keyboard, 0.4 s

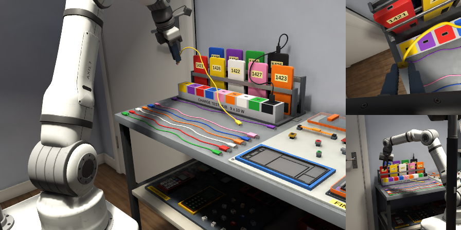R -1 202 1200, 22 93 30, 37 20 -91, 15. Base. Camera 1152, -2 34 94, 100 7 0

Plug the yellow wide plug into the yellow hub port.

> d17 f31 w8 k2 q9 l12 x14
